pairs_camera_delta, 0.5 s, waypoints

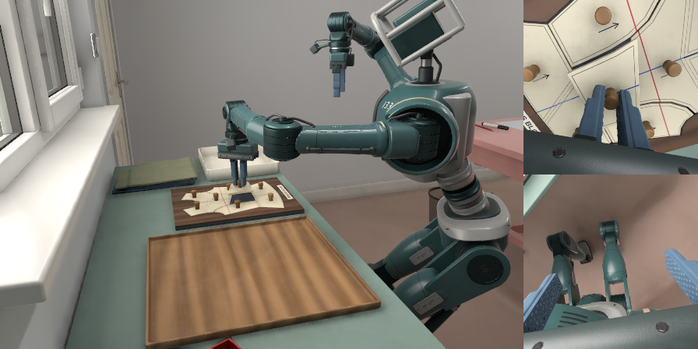R 250 -271 1454, 5 95 31, 29 -31 91, 110. L -65 21 1337, 4 95 30, -92 -8 37, 14. Base. Camera 495, -5 -95 -31

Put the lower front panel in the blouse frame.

R: position x=+0 y=+0 z=+0 rotation rx=+0.0 ry=+0.0 rz=+0.1 | L: position x=+3 y=+15 z=+10 rotation rx=+0.2 ry=+0.1 rz=+0.1 grip=-14
